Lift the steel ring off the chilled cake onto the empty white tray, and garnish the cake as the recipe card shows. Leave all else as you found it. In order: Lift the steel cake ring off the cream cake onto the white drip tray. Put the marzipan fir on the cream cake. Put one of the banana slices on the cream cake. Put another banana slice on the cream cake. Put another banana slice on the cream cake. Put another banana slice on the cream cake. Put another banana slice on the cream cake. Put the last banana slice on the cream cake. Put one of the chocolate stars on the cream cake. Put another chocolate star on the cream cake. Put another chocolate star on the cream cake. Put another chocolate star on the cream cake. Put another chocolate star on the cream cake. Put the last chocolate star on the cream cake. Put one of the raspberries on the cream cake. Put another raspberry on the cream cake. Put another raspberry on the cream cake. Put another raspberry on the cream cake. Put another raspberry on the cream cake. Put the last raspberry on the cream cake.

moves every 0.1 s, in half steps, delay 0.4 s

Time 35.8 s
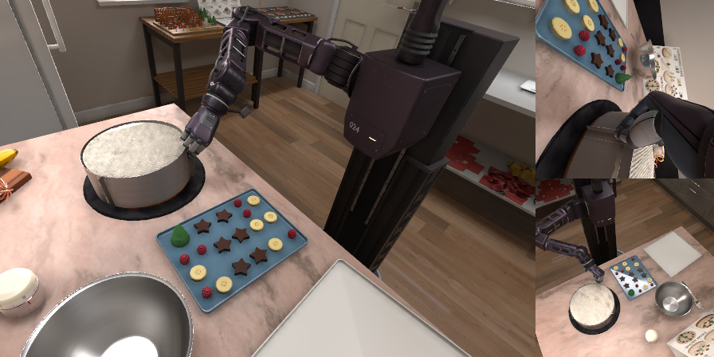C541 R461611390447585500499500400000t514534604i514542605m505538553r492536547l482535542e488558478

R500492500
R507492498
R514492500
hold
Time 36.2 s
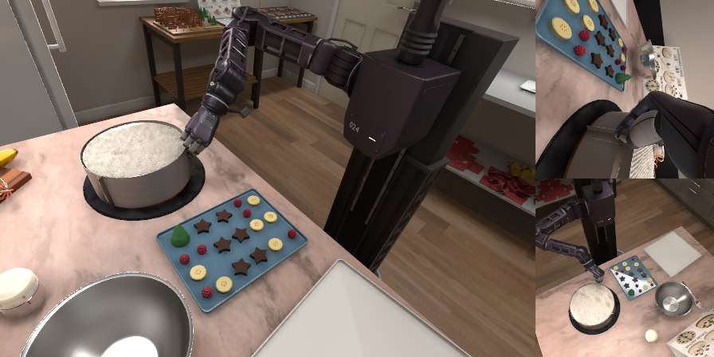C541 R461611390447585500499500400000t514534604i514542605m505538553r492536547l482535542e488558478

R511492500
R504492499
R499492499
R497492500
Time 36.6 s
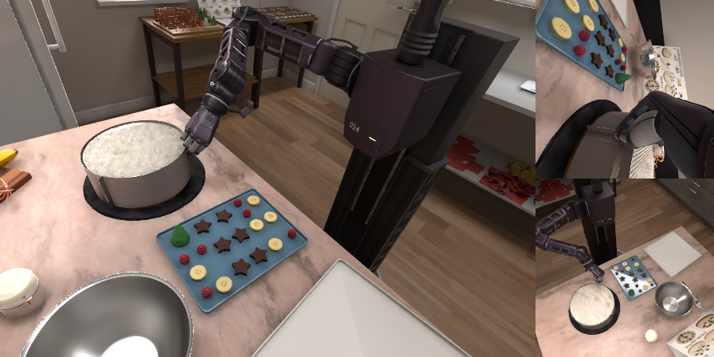C541 R461611390447585500499500400000t514534604i514542605m505538553r492536547l482535542e489558478

R500492500
R507492498
R514492500
hold
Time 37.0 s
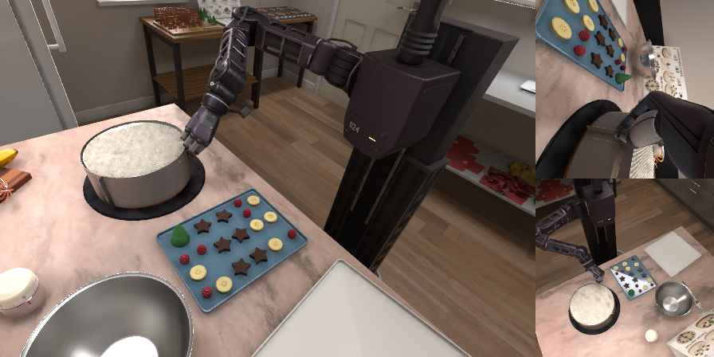C541 R461611390447585500499500400000t514534604i514542605m505538553r492536547l482535542e488558478

R511492500
R504492499
R499492499
R497492500
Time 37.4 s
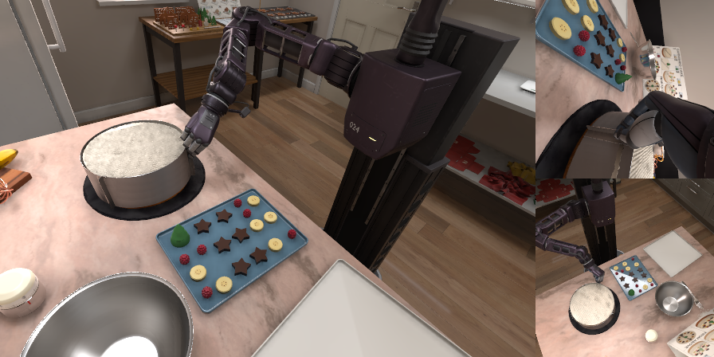C541 R461611390447585500499500400000t514534604i514542605m505538553r492536547l482535542e489558478

R500492500
R507492498
R514494500
hold
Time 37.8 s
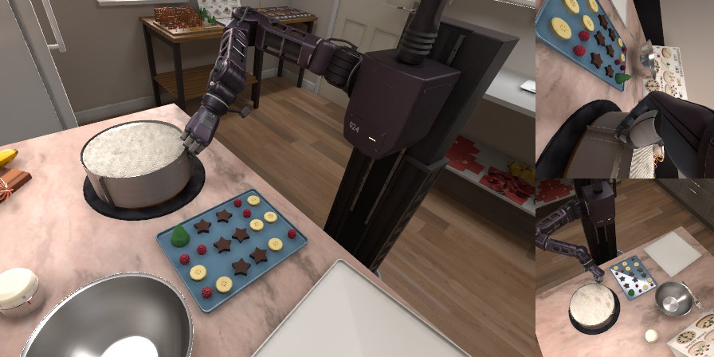C541 R461611390447585500499500400000t514534604i514542605m505538553r492536547l482535542e488558478

R511492500t503533479
R504492499
R499492499
R497492500
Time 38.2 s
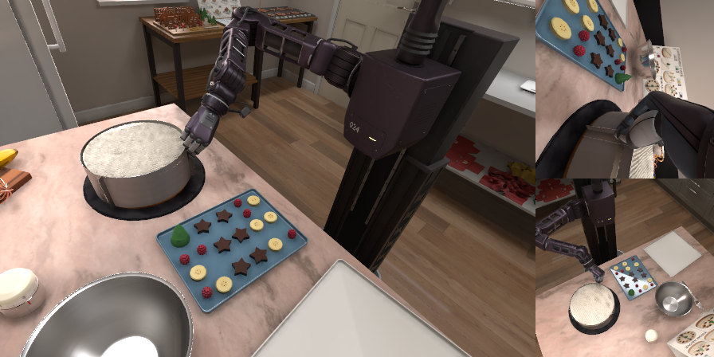C541 R461611390447585500499500400000t513534604i514542605m505538553r492536547l482535542e489558478

R500492500
R508492500
R514492500
R514492500
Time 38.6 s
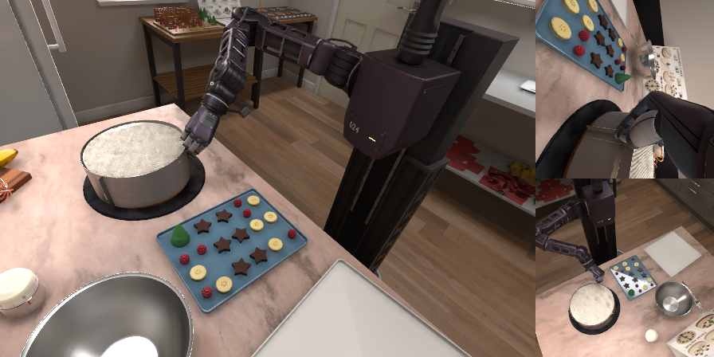C541 R461611390447585500499500400000t514534604i514542605m505538553r492536547l482535542e488558478

R511492500
R504492499
R499492499
R499492499
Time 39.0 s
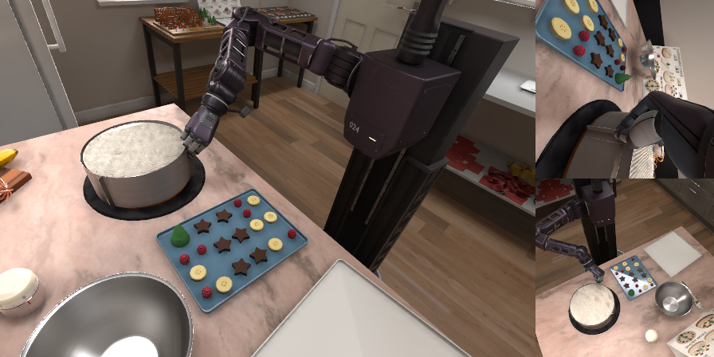C541 R461611390447585500499500400000t514535604i514542605m505538553r492536547l482535542e489558478

R500492500
R503494500
R508494500
hold
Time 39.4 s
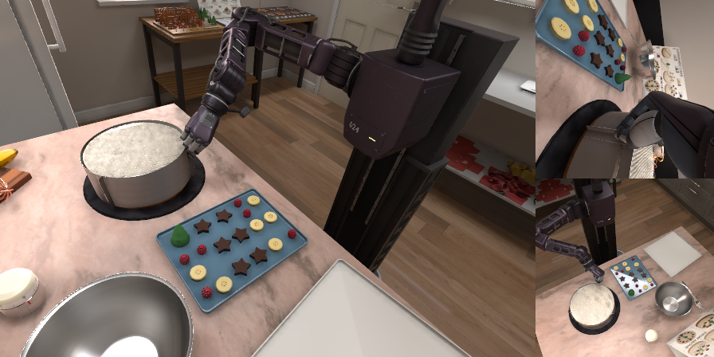C541 R461611390447585500499500400000t514535604i514542605m505538553r492536547l482535542e488558478

hold
hold
R508492500
R511492500
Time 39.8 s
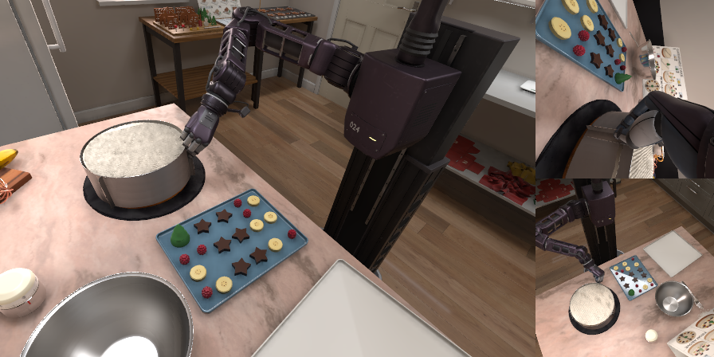C541 R461611390447585500499500400000t514535604i514542605m505538553r492536547l482535542e488558478

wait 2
R503490500
R497490500
R497492500
R500492500
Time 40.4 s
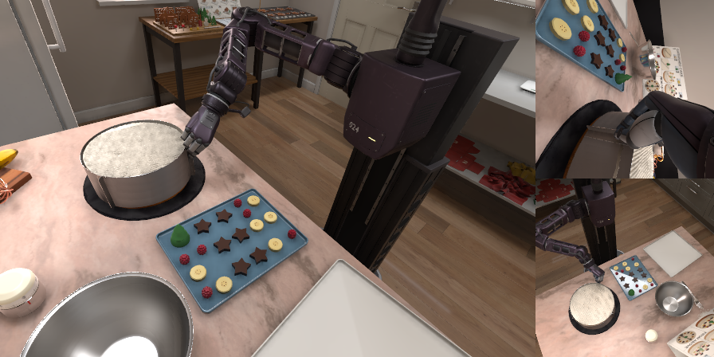C541 R461611390447585500499500400000t513535604i514542605m505538553r492536547l482535542e489558478

R507492498
R513492498
R513492498
hold
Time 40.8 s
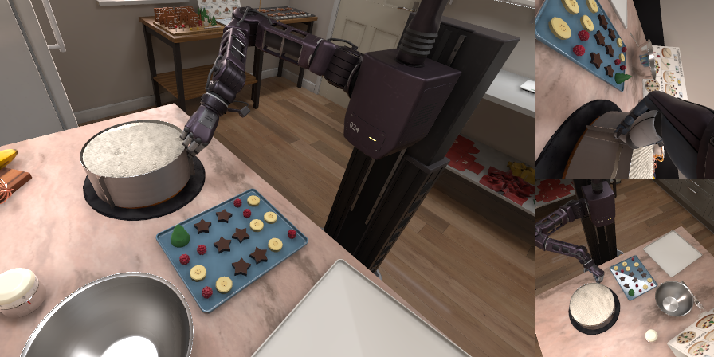C541 R461611390448585500500500400000t514534604i514542605m505538553r492536547l482535542e489558478

R504492499
R499492499
R497492500
R500492500
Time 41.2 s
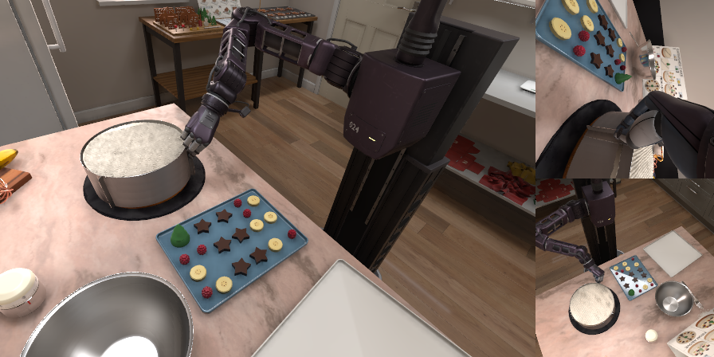C541 R461611390447585500499500400000t514535604i514542605m505538553r492536547l482535542e489558478

R507492498
R514492500
R514494500
R511492500
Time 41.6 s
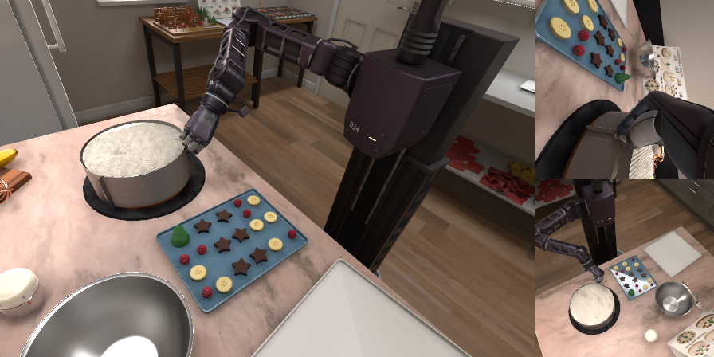C541 R461611390448585500500500400000t514534604i514542605m505538553r492536547l482535542e488558478

R504492499
R499492499
R497492500
R500492500
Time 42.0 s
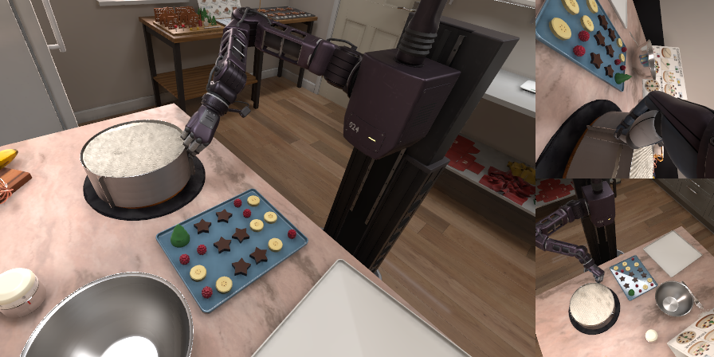C541 R461611390447585500499500400000t513535604i514542605m505538553r492536547l482535542e489559478

R507492498
R514492500
R514494500
R511492500
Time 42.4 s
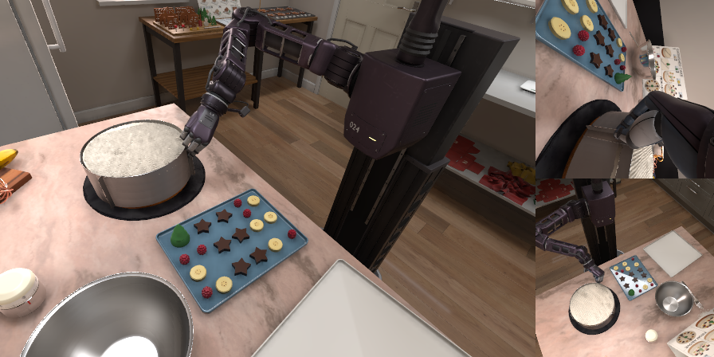C541 R461611390448585500500500400000t514534604i514542605m505538553r492536547l482535542e489559478

R504492499
R499492499
R499492499
R500492500
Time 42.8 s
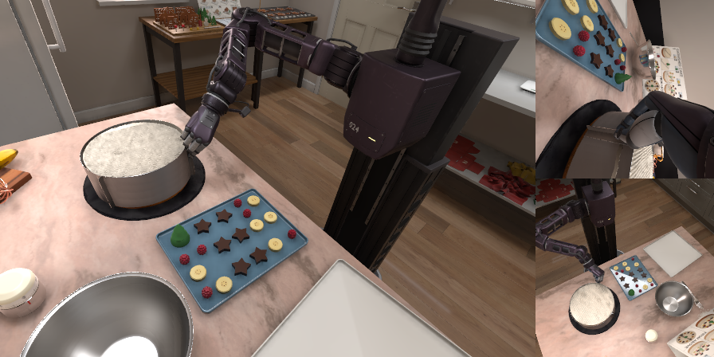C541 R461611390447585500499500400000t514535604i514542605m505538553r492536547l482535542e489559478

R507492498
R514492500
hold
hold
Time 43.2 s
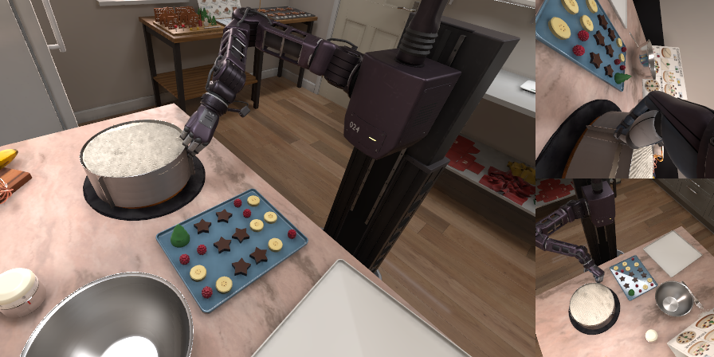C541 R461611390448585500499500400000t514534604i514542605m505538553r492536547l482535542e488559478

R504492499
R499492499
R497492500
R500492500
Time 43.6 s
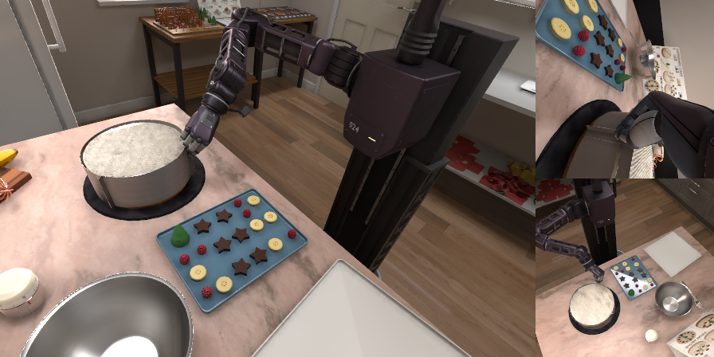C541 R461611390447585500499500400000t514535604i514542605m505538553r492536547l482535542e489559478

R508494500
R514494500
R514492500
R511492500
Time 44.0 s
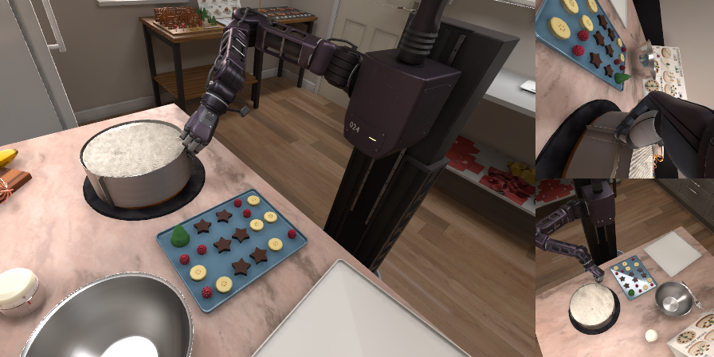C541 R461611390448585500499500400000t514534604i514542605m505538553r492536547l482535542e488559478

R504492499
R499492499
R497492500
R500492500
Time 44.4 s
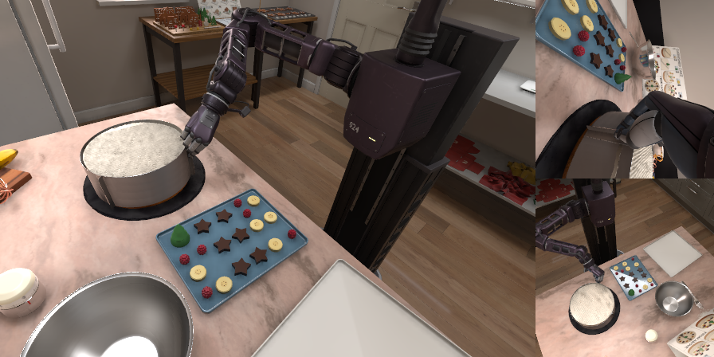C541 R461611390447585500499500400000t513535604i514542605m505538553r492536547l482535542e489559478

R508494500
R514494500
R514492500
R511492500
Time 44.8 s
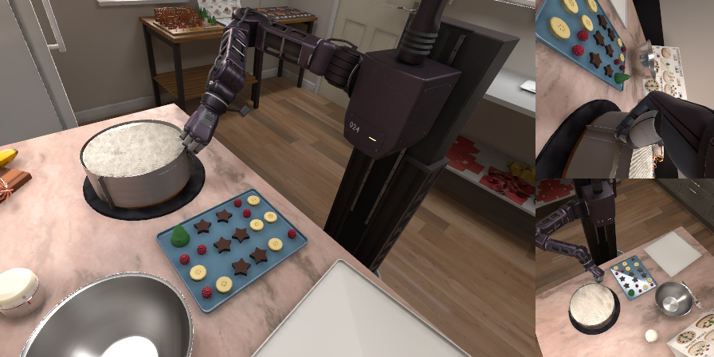C541 R461611390448585500499500400000t514534604i514542605m505538553r492536547l482535542e488559478

R506492500
R499492499
R497492500
R500492500
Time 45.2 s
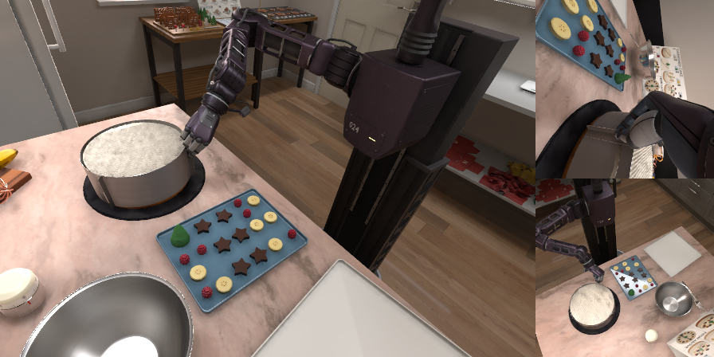C541 R461611390447585500499500400000t514535604i514542605m505538553r492536547l482535542e489559478

R508492500
R514494500
R514494500
R511492500
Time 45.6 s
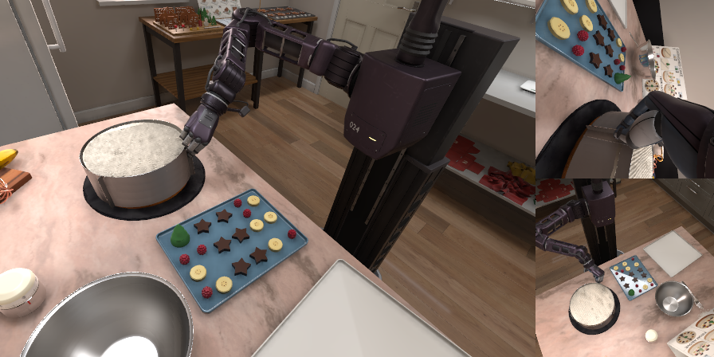C541 R461611390448585500499500400000t514534604i514542605m505538553r492536547l482535542e488559478

R504492499
R499492499
R499492499
R500492500
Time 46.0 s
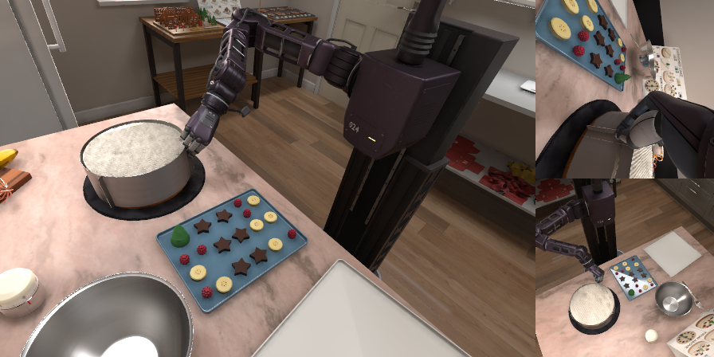C541 R461611390447585500499500400000t513535604i514542605m505538553r492536547l482535542e489559479

R506492500
R508492500
hold
hold
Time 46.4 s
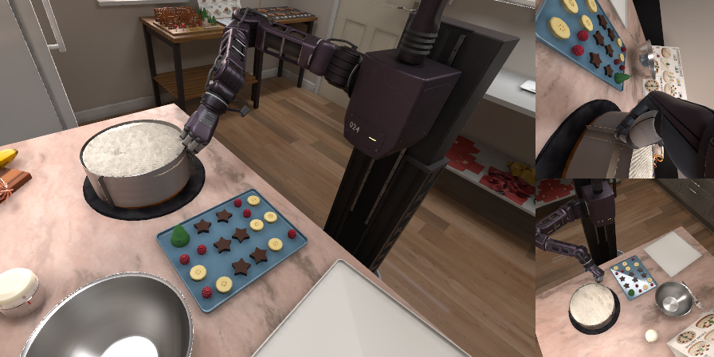C541 R461611390448585500499500400000t514534604i514542605m505538553r492536547l482535542e488559478

R507494498
R506498500
R506500500
R506502500
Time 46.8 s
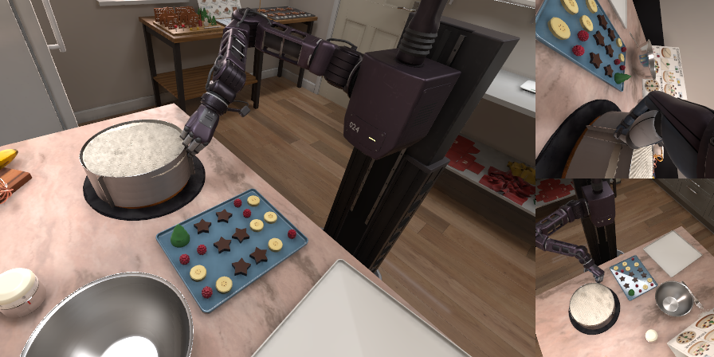C541 R461611390447585500499500400000t514534604i514542605m505538553r492536547l482535542e489559478

R504506499
R503506500
R503506500t502530483i507467476
R503508500t501521490i505476486
Rt500507498i501491497
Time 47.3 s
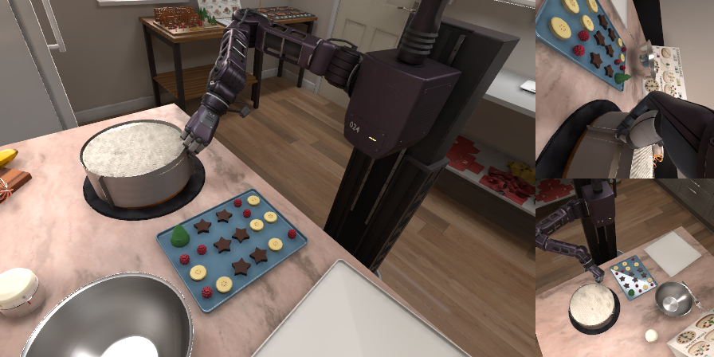C541 R461611390447585500499500400000t513535604i514542605m505538553r492536547l482535542e488560478

R500502500t500499500i500501500
R500500500t500497500i500503500
Rt500496499i500505499
Rt499493500i499511500m500499504r500500501l500499503
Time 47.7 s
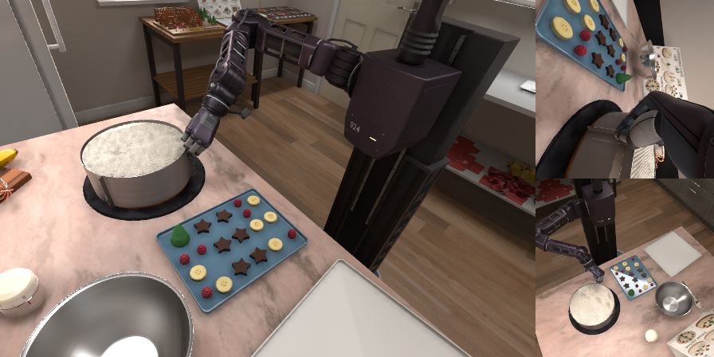C541 R461612390447585500499500400000t513534604i514542605m505538553r492536547l482535542e488560478

Rt498493500i499510498m500498506r500498505
Rt498494500i499509498m500499504r500499504l500498505
R504498499t498496500i498506499m500498504l500499502
R518492498t500505499i500499500m500500504r500499504l501499504
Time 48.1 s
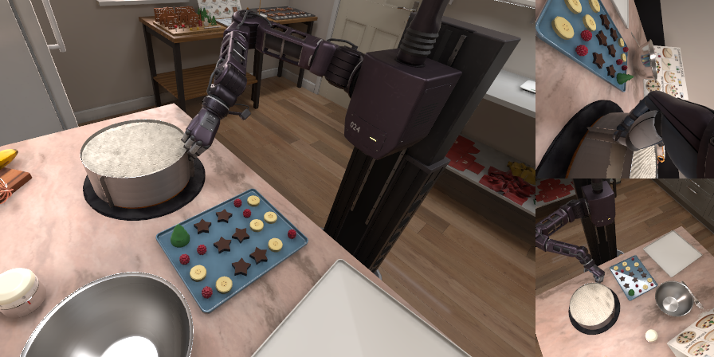C541 R461613390447585500499500400000t514531604i514545606m505538553r492536547l482535542e488560478

R538484498t502520494i503484496m500501502r500499502l501500501
R561488498t504532486i505471488m500501499r500500499l500501499
R572498498t500495502i499503502m500500502r500500502l500500501
R551504499t500497502i499503502m500500502r500500502
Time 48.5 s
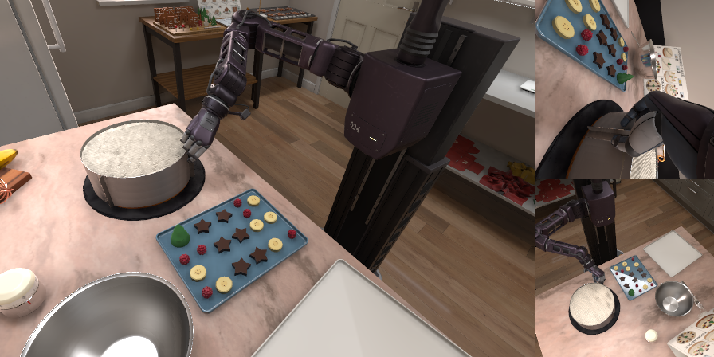C541 R461613390447585500499500400009t513524604i513556604m505536558r492535551l482533547e488560478

R524502498t501510496i501489496m500500499r500501500l501500500
R504498499t499493502i499503502m500500501r500500501l500500501
hold
hold
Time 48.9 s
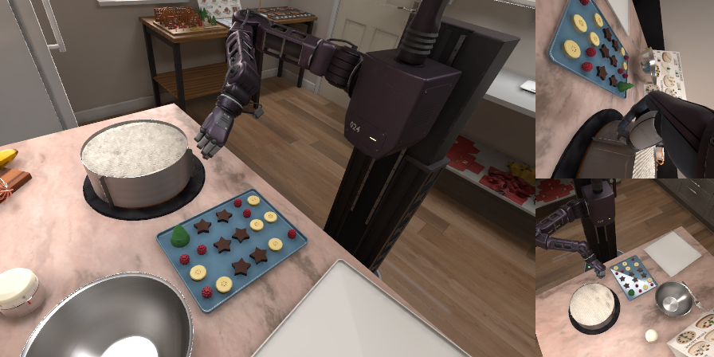C541 R471611390447585500499500400000t513537601i515546602m505536560r492534553l482533548e488560479

hold
Ri500501500
Rt500496501i499506501
Rt500485502i499518502
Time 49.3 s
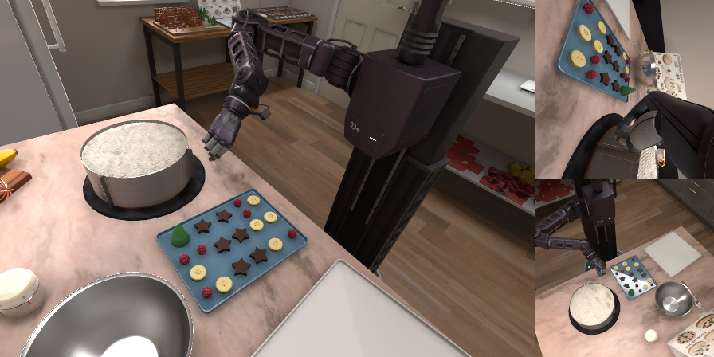C541 R474611390447585500499500400000t513530604i513549605m505536562r492534555l482533550e488561478

Rt500473501i499529500
Rt500469498i500530497
Rt501477496
hold
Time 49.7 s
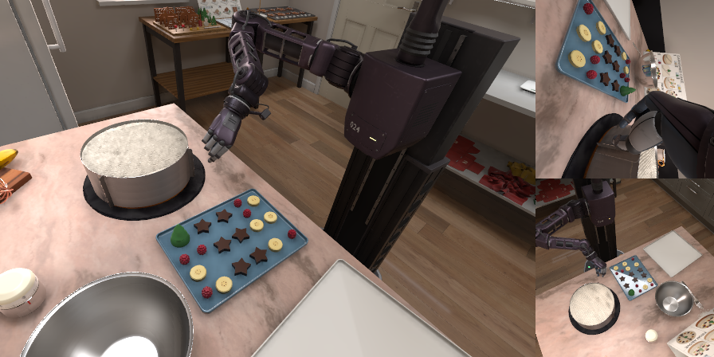C541 R474611390447585500499500400009t512524605i513555607m505536563r492534555l482533550e488561478

hold
hold
hold
R501500496521490512500t499505501i500496501
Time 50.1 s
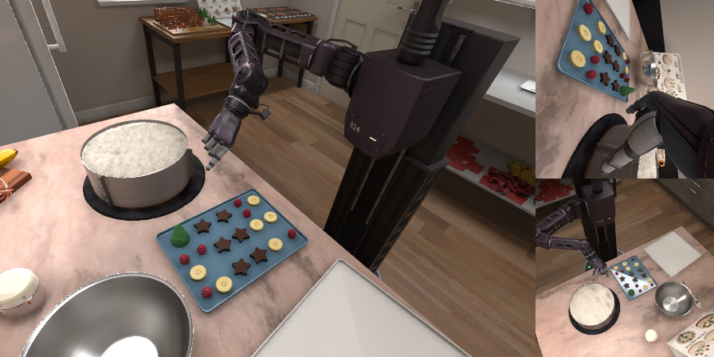C541 R474611390447585500499500400054t513494605i512585605m505536563r492534555l482533550e488561478

R500500494540480525500t500511499i500490496e485462452
R498500493551474530500t500515493i500488491
R499498496553472529500t500514488i500491488
R499498499554470522500t500510490i500494492
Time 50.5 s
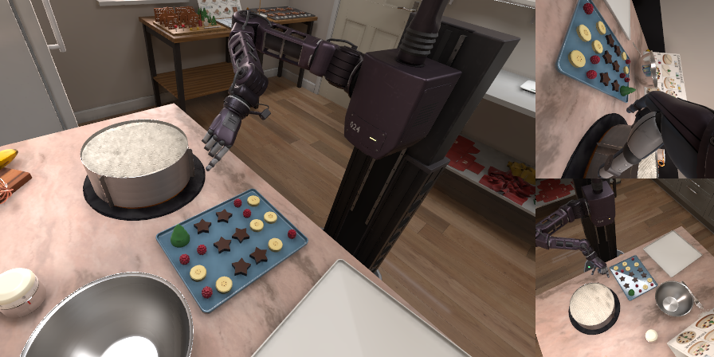C541 R474611390447585501500501400060t513489603i512587605m505536563r492534555l482533550e488561478

R499498499554466519500t500507499i501493499m500500499r500500499l500500499
R497498497553464515500t500500499i501497497m500501500r499500500l501500500
R497498497554462511500t500503499i501497499m500500499r500500499
R496498499552462506500t500513496i501489497m500500498r500500498l500500499
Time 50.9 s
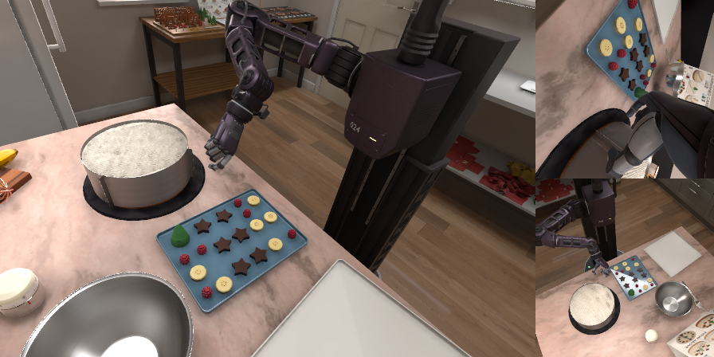C541 R473611390430569516514536408034t513507595i512572595m505536563r492534555l482533550e485553467

R496496499551458502500t500498498i500501498m499500500r500500501l500500501
R496496499548456496500t500496498m500500501r500500501l500500501
R496496501547454492500e507474473
R494494503542452488500
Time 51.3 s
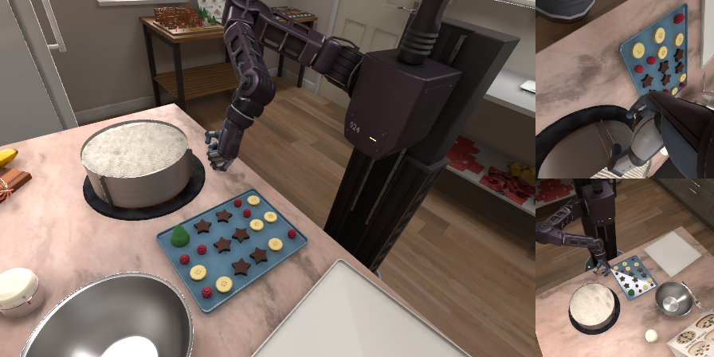C541 R471610390419555520530568433027t513512593i513566593m505537562r492534555l482533550e485546457

R493494502538452487500
R483496500530460487500
R469500500521472493500
R455504501510484498500
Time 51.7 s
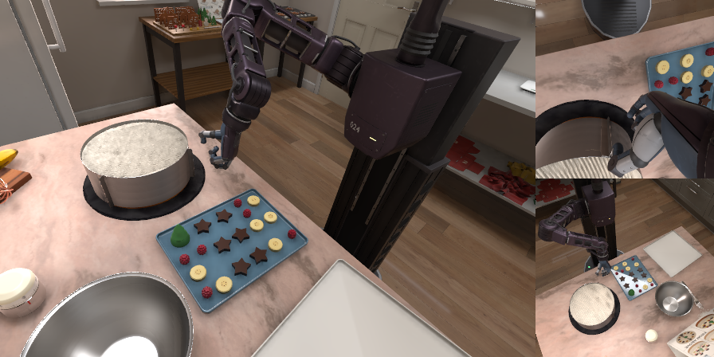C541 R470610390415552512547583470029t513511591i513568591m505536562r492534555l482533550e486541449

R452506501
R466504501
hold
hold
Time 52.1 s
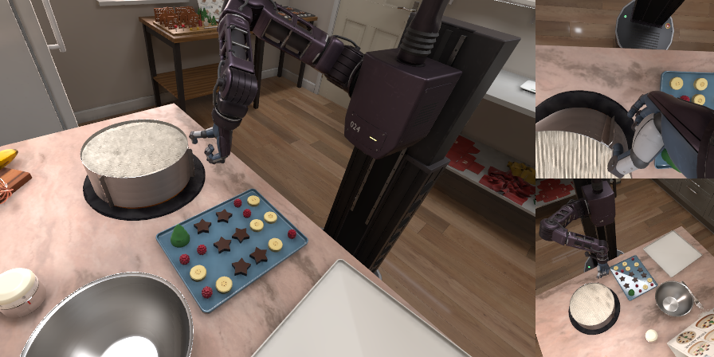C541 R465609390418557501557582499029t513511591i513568591m505536562r492534555l482533550e486540448

hold
hold
R501514499500500503500
R500528500500500506500
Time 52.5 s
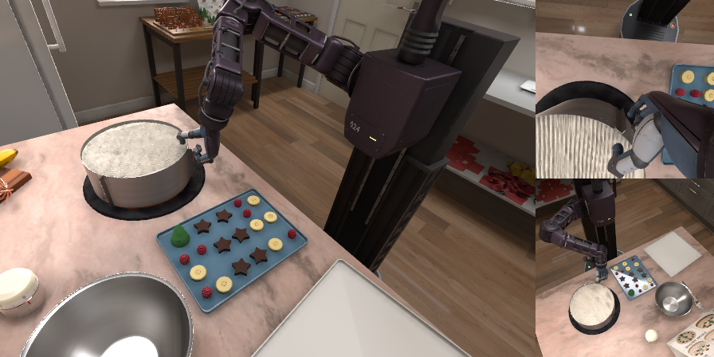C541 R459610390417556500556583500029t513511591i513568591m505536562r492534555l482533550e485542448

R503528500500500508500
R503518500500498511500
R504512499502500513500
R503508500500500514500
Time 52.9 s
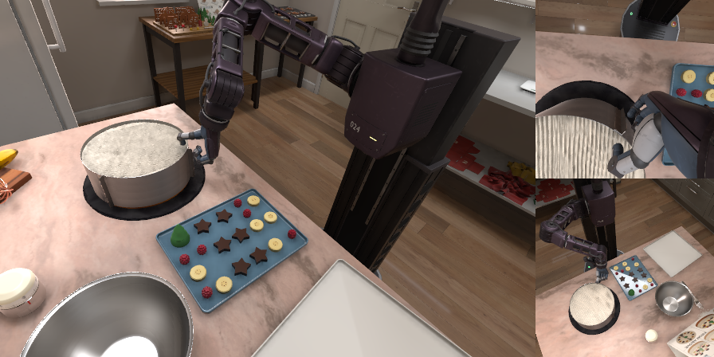C541 R459612390417555500555583500029t513511591i513568591m505536562r492534555l482533550e485543448

R503504500500500514500
R503502500499500513500t500504500i500495500e503494491
R504500499500500511500t500505500
R504498499500500508500t501505500
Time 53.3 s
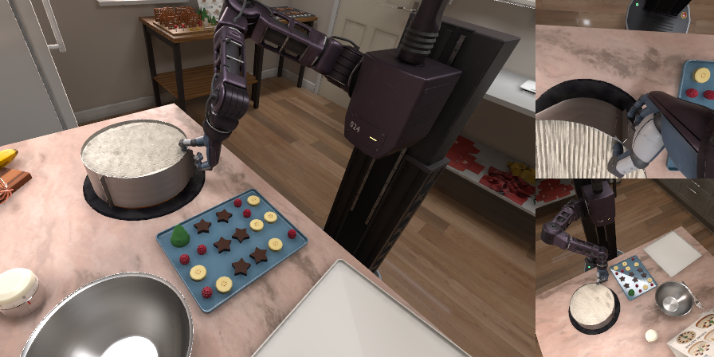C541 R459616390413549500549587500029t513511591i513568591m505536562r492534555l482533550e485544446

R503498500500500508500t501505499i501495500
R501498499500500508500
R501496499502500510500t500504499
R500496500500500511500t500502498i500498500
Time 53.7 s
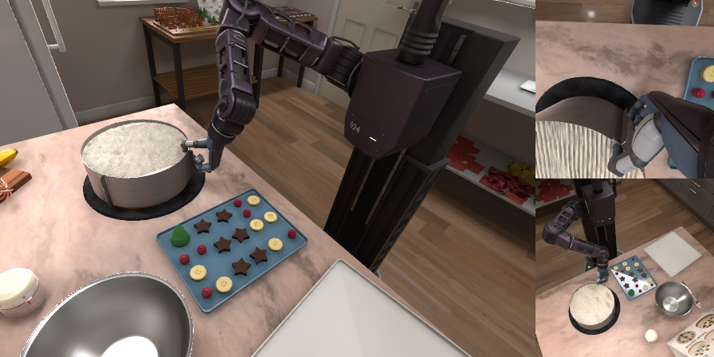C541 R459616390409542500542591500027t513511591i513567591m505536562r492534555l482533550e485544444

R500494500500500511500t500503498i500497500m500500498r500500498l500500498
R501494499499500510500m500500497
R501494499r500500497
Rm500500497l501501498
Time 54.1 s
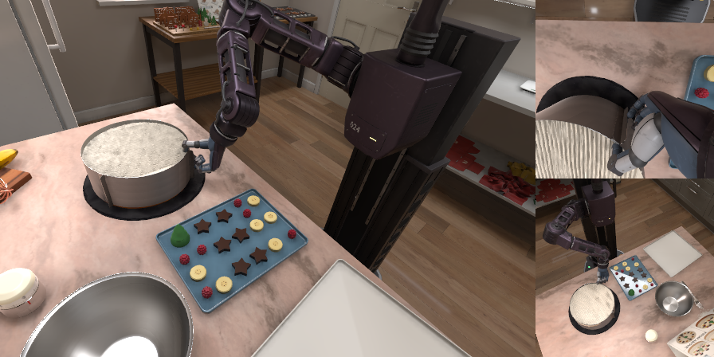C541 R459616390407538500538593500028t513512592i513567591m505536562r492534555l482533550e485544443

hold
Rr500501499
Rr500501499l500500499
Rl500500499
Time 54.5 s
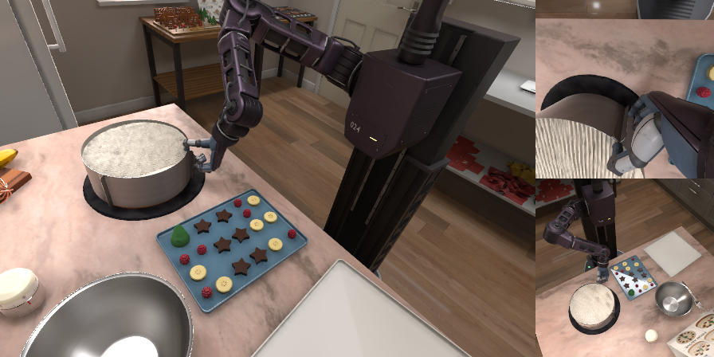C541 R459615390406534500534594500028t514512591i513569590m505537559r492534553l482533548e485544443

R500494500501500499500l501500500
R501486499501500493500t499500500i500499501m500500503r500500502l500500501
R501482499501500484500t499498500i500501501m500500504r500499504l500500502
R504484499500500477500m500500504l500500502
R503488500498500476500t500498500
R500490500498500476500l500500501
